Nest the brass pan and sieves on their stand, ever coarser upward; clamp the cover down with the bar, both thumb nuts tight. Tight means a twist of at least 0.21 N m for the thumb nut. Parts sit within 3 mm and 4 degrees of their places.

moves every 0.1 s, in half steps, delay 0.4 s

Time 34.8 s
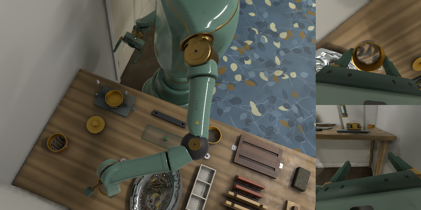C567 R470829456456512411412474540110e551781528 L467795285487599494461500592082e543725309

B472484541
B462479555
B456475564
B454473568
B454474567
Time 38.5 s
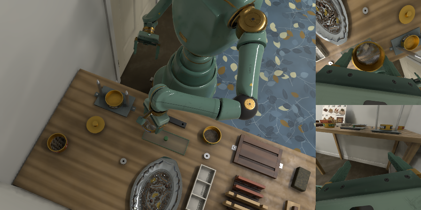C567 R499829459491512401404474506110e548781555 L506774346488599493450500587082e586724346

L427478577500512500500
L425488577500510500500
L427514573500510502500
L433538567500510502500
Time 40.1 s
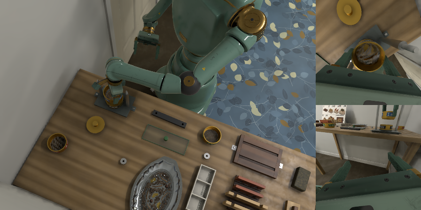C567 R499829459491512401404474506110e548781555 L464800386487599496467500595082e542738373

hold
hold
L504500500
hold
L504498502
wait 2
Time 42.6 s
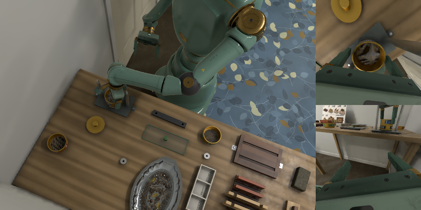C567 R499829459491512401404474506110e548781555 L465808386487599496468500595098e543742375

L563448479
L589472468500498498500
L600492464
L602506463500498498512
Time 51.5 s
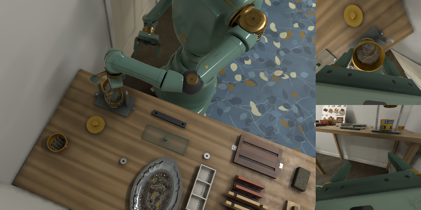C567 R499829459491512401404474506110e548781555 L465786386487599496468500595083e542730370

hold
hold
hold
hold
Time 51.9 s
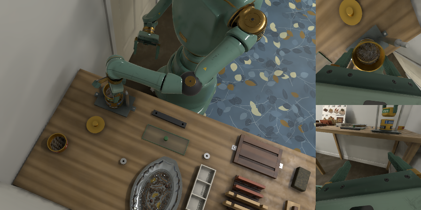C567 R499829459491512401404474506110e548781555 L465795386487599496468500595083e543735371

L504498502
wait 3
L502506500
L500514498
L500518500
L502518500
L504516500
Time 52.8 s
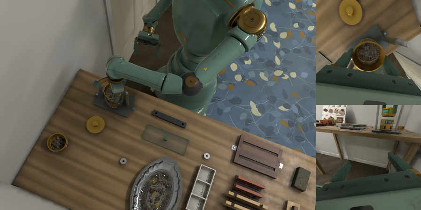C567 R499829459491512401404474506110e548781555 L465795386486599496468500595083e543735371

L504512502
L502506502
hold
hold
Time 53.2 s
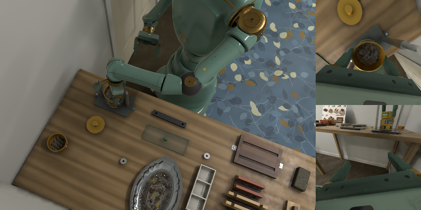C567 R499829459491512401404474506110e548781555 L465800386487599496468500595083e543736372

L502500500500500500515
hold
hold
hold
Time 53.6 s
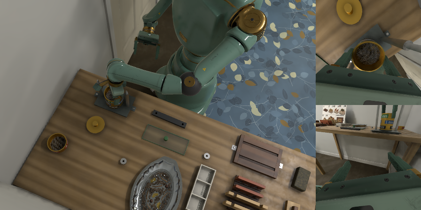C567 R499829459491512401404474506110e548781555 L465801386487599496468500595083e543737372

L502494502
L502484502
L504464500
L508442496
L516424489500498502500
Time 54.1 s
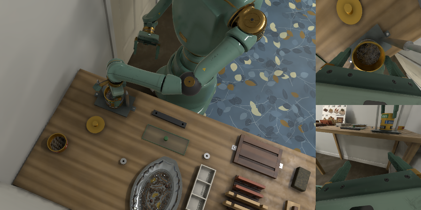C567 R499829459491512401404474506110e548781555 L465801386487599496468500595098e543737373

L527412477498496502500e521462467
L540412462498494502500
L552424450498490504500
L563444439498488506500
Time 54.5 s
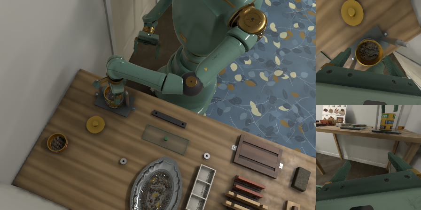C567 R499829459491512401404474506110e548781555 L465792385486599496467500595098e543734370

L571462429498488506500
L577480425498486506500
L577492423496486506500
L577508425496486506500
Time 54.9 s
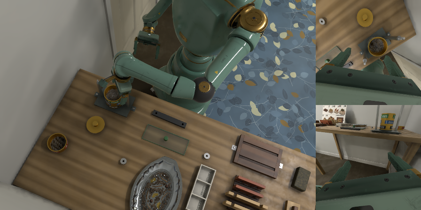C567 R499829459491512401404474506110e548780555 L474775376483598493462500592098e551725361

L577522425496486506500
L571538431496488506500
L561558441496490504500
L546572456498492502500
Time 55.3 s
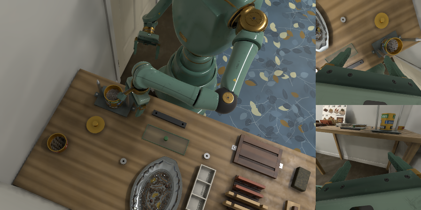C567 R499829459491512401404474506110e548780555 L490771360479597489453500588098e569723350

L527576473498494502500
L513564487
L508542496
L504522502
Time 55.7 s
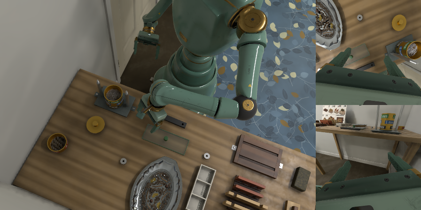C567 R499829459491512401404474506110e548780555 L504781347476596485446500584098e588727346

L502508502
hold
hold
hold
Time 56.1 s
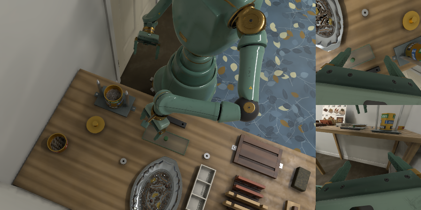C567 R499829459491512401404474506110e548780555 L506792344476596484445500583098e592733347

B501500498
B504502493
B509504485
B515505477
B519506469
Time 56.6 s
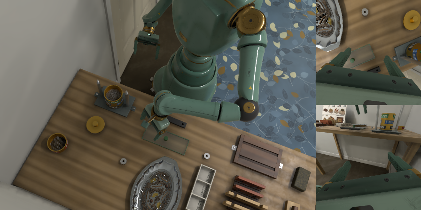C567 R499829459491512401404474506110e548780555 L506793344476596484445500583098e592734347

B523508462
B527509457
B529510453
B531511449
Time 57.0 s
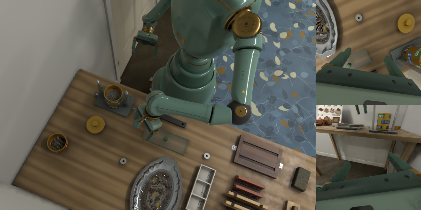C567 R495829459486512402404474511110e549780553 L496793343475596485449500586098e584734343

B533511448
B533511448
B532511449
B530510451
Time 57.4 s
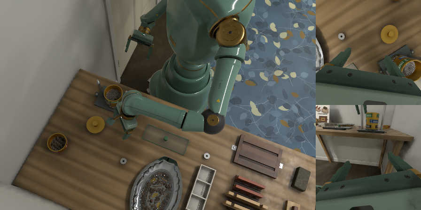C567 R486829460473512405406474523110e551780546 L472793345473596488461500592098e560734334

B528509455
B525509460
B521508466
B517506473
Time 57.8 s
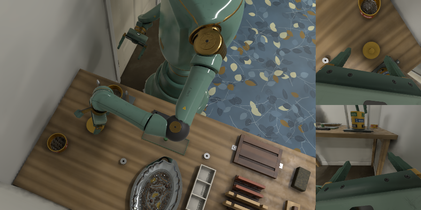C567 R475829462459512410411474537110e552780538 L443793351472596493475500597098e529734327

B512504481
B506502489
hold
hold
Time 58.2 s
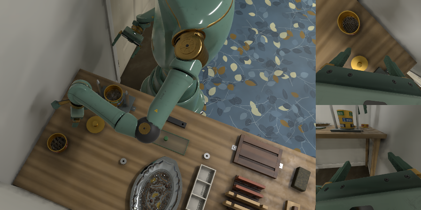C567 R467829465449513415416474547110e553780531 L423793359471596496486500599098e504734325

hold
hold
L496502490500498500512
L491506476500498502500
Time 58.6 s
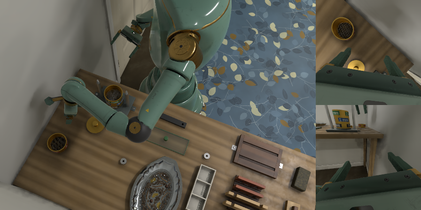C567 R465829466447512416417474549110e553780529 L419793361471596497489500599098e496734325

L480512455500496504500
L469518433500492506500
L462522418498490506500
L458524412498490506500
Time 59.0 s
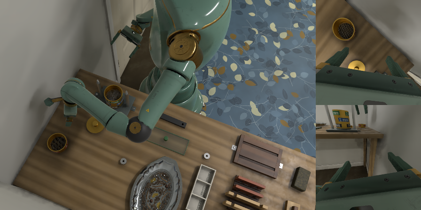C567 R465829466447512416417474549110e553780529 L418793360471596496488500599110e496734325

L460528418498490506500
L469534431498492506500
L482534457
L493528482498498504500
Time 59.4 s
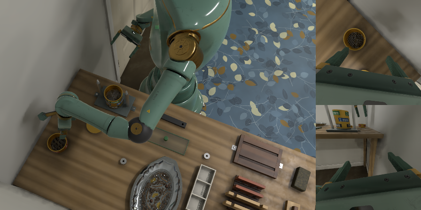C567 R465829466447512416417474549110e553780529 L411798345468595494483500599110e497735325

L500514498
L502504500
hold
hold
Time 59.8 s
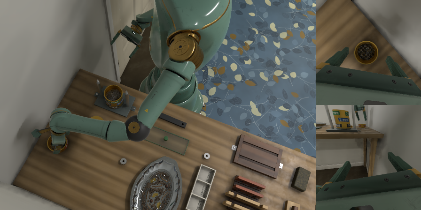C567 R465829466447512416417474549110e553780529 L405805332466594493479500598110e495738327

hold
hold
hold
L500498502
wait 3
L502510500502498500500
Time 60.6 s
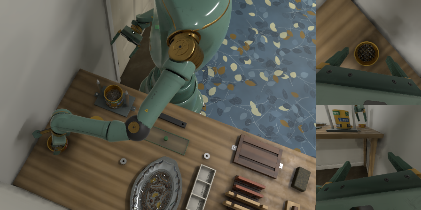C567 R465829466447512416417474549110e553780529 L405806332465593492478500598110e495739328

L502522498
L504538498
L504546498
L504542498
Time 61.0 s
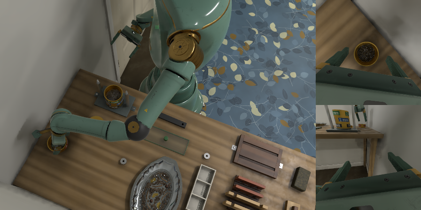C567 R465829466447512416417474549110e553780529 L405806332465593492478500598110e495739328

L502528500
hold
L502502500
hold
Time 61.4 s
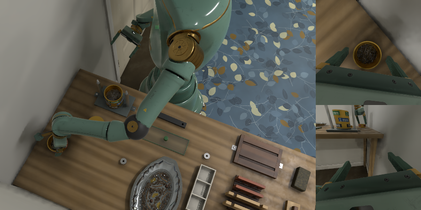C567 R465829466447512416417474549110e553780529 L405813332465594492477500597110e494742330

L502498500500500500460
L502500502500500500460
L502500502500500500460
L504500502500500500460
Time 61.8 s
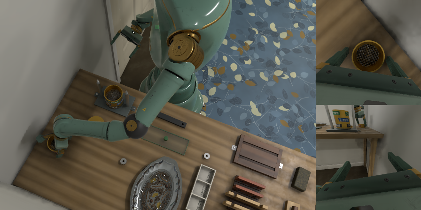C567 R465829466447512416417474549110e553780529 L405817332465593492477500597110e494744331

L504500500500500500490
L502500500500500500490
L502500500500500500490
hold
hold
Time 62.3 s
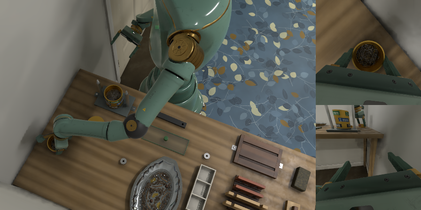C567 R465829466447512416417474549110e553780529 L405817332465593492478500597083e494744331

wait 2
L502488500
L504474500
L502448502
L502430502
L502418500
L502422500
L502440502
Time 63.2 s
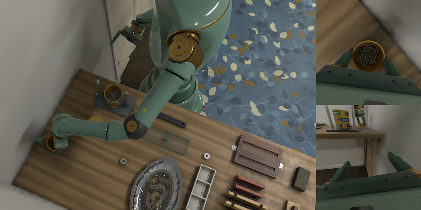C567 R465829466447512416417474549110e553780529 L405814331465594492477500597083e494743330

L502462502
L504482500
hold
L502498502
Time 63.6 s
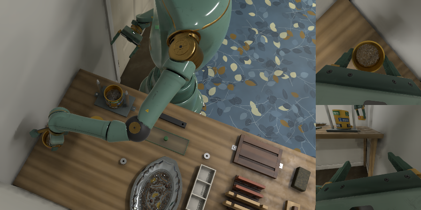C567 R465829466447512416417474549110e553780529 L405798332465593492478500597083e496736326

hold
hold
B494501509
B485503525
B474505541
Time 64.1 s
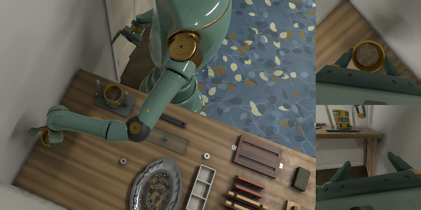C567 R465829466447512416417474549110e553780529 L405795332465594492477499597083e496734325

B465505554
B460506564
B458506568
B458506567
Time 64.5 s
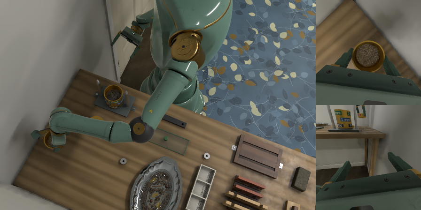C567 R467829464449512415415474546110e553780529 L411795327466594491474500597083e503734324

B462506560
B469505549
B479503533
B490502516
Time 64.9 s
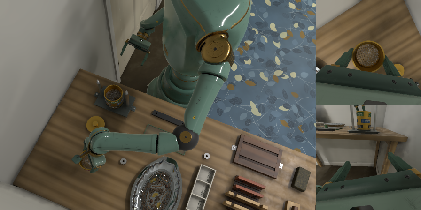C567 R483829450465512407409474531110e555780530 L452795306468593485458499591083e542734319

hold
hold
hold
hold
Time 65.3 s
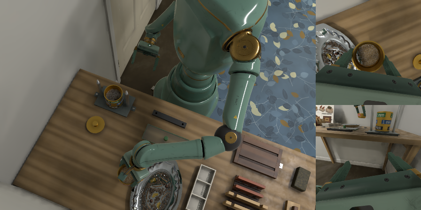C567 R497828442479512403405473517110e557780531 L487795294470593481445499583083e574734320

hold
hold
hold
hold
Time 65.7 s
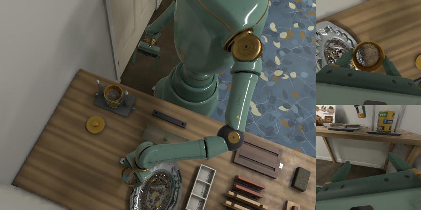C567 R497829441480512403405474516110e557780531 L489795294470594481444499583083e576734320

L501494512500502500500
L497490524
L492484544500506500500
L485478565500510500500
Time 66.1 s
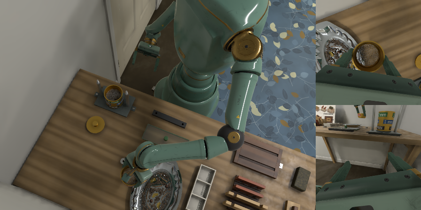C567 R497829441480512403405474516110e557780531 L489795294470594481444499583083e576734320

L480472583500512500500
L478468595500512500500
L476468601500514500500
L477466603500514500500
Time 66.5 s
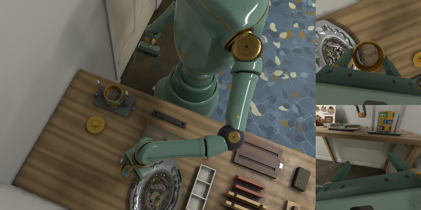C567 R497829441480512403405474516110e557780531 L487793299470594481446500584083e576733320

L477466603500514500500
L477466603500514500500
L477466603500514500500
L476466601500514500500
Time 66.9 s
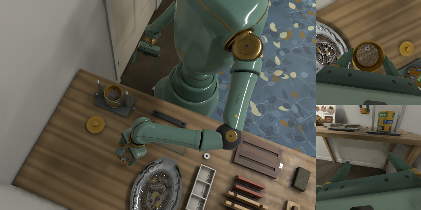C567 R497829441480512403405474517110e557780531 L482787317468593484454500589083e572732320

L476468601500514500500
L477468603502514500500
L476466601500514500500
L476466601500514500500
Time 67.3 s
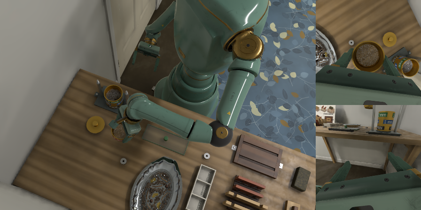C567 R497829441480512403405474517110e557780531 L477780339467593487463500593083e564730323

L477472603500514500500
L479484603500514500500e438486545
L482518589500512500500e450498542
L485552569502510502500e466520538
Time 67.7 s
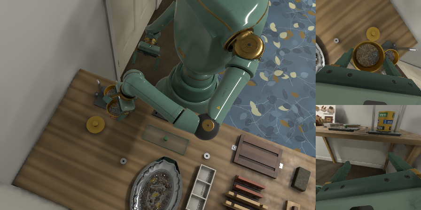C567 R497829441480512403405474517110e557780531 L471774360466593490473500596083e552728328

L492572538e483528525
L499572514e497528512
L502554502500500500500
L504534500
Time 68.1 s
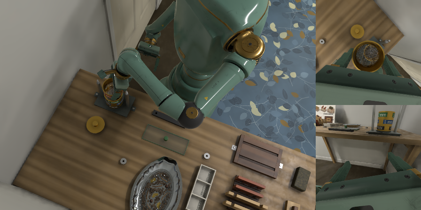C567 R497829441480512403405474517110e557781531 L466772381465594493482501598083e539725337

L504516500
hold
hold
L502498500
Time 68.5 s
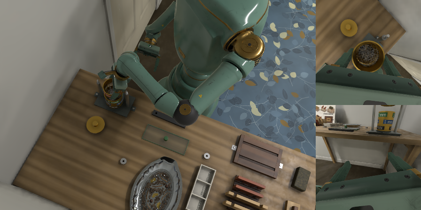C567 R497829441480512403405474517110e557780531 L464786386465593495485500599083e537730340

hold
hold
L504498500
hold
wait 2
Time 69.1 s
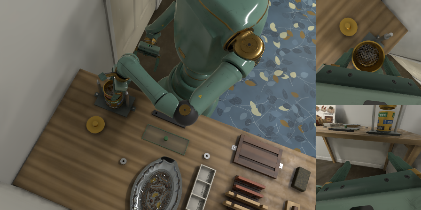C567 R497829441480512403405474517110e557780531 L464788386465593495485500599083e537731341

L500506500
L498512500
L500516500
L500516500
L502514500
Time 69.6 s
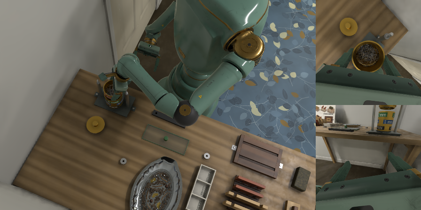C567 R497829441480512403405474517110e557780531 L464788386465593495485500599083e537731340

L502512502
hold
hold
hold
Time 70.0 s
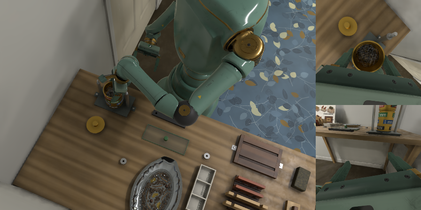C567 R497829441480512403405474517110e557780531 L464792386465593494485500599083e537733341

L502500502500500500515
hold
hold
L502498500
L502492500
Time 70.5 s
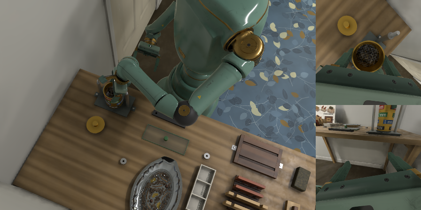C567 R497829441480512403405474517110e557780531 L464793386465593494485500599083e538734341

L502480500
L502462498
L498438492
L485432473500502502500
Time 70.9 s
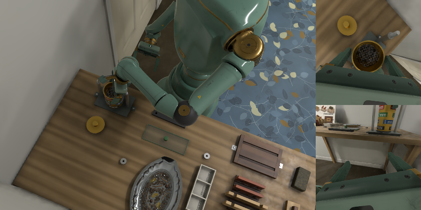C567 R497829441480512403405474517110e557780531 L464793386465594495485500599098e537734342

L468444447500506500500
L453468428500508500460
L444494416500508500460
L446518418500508502461
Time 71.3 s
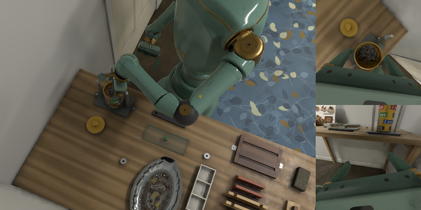C567 R497829441480512403405474517110e557780531 L463785385465593495485500599098e537730340

L451542424500508502500
L461566438498506502500
L472586457498504502500
L485594477
